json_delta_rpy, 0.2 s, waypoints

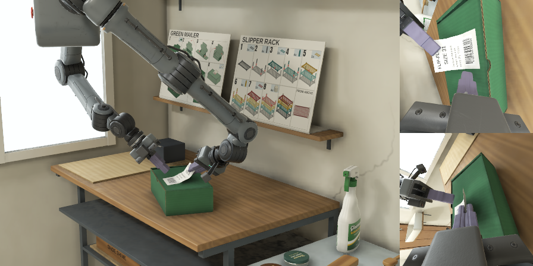R 385 22 126, -43 77 -46, 79 7 -61, 4. L 301 92 110, 65 -27 -71, -65 28 -71, 0. Base. Camera -10 -1869 695, 21 95 -23, 98 -22 0

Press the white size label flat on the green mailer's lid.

{"right": {"position": {"x": -0.2, "y": -0.6, "z": 0.0}, "grip": 0.00}, "left": {"position": {"x": 4.4, "y": -35.8, "z": 0.0}, "rotation": {"roll": 0.0, "pitch": 0.0, "yaw": 0.1}}, "base": {"forward": 0.0, "left": 0.1, "turn_left": 0.0}}
